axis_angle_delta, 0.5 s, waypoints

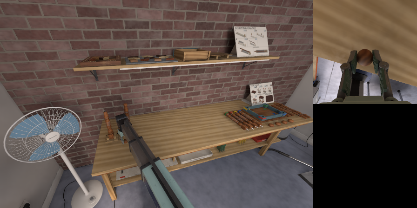R 769 218 116, 0 0 -100, 43 -90 0, 32. Base. Camera 42 147 872, 83 -22 -51, -26 -97 0

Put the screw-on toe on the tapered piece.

position: 9.5 7.3 17.6; rotation: 0.00 0.00 1.00 32.7; gripper: 0.0
base: 0.0 0.0 0.0
